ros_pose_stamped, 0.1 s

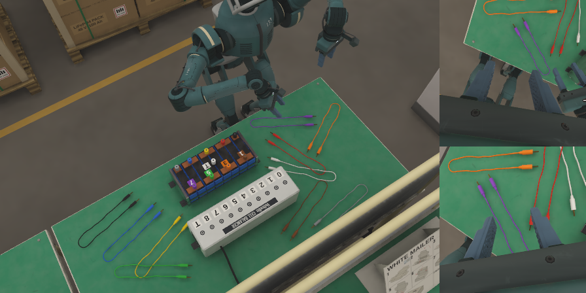R 466 -117 191, 36 40 -84, 67 -74 -6, 50. L 465 77 374, 3 -2 -100, 24 -97 3, 50. Base. Camera 1150 -761 1617, -42 21 -88, 53 85 -4
right_pose: {position: {x: 0.4659, y: -0.1170, z: 0.1906}, orientation: {x: -0.899, y: -0.338, z: -0.249, w: 0.128}}
right_gripper: {position: 0.0500}
left_pose: {position: {x: 0.4646, y: 0.0766, z: 0.3743}, orientation: {x: 0.993, y: 0.121, z: 0.015, w: 0.012}}
left_gripper: {position: 0.0500}
base: {forward: 0.0000, left: 0.0000, turn_left: 0.000}

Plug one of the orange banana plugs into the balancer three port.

right_pose: {position: {x: 0.5011, y: -0.0887, z: 0.1765}, orientation: {x: -0.937, y: -0.184, z: -0.288, w: 0.077}}
right_gripper: {position: 0.0435}
left_pose: {position: {x: 0.4708, y: 0.0770, z: 0.3777}, orientation: {x: 0.987, y: 0.159, z: 0.016, w: 0.017}}
left_gripper: {position: 0.0435}
base: {forward: -0.0001, left: -0.0002, turn_left: 0.000}
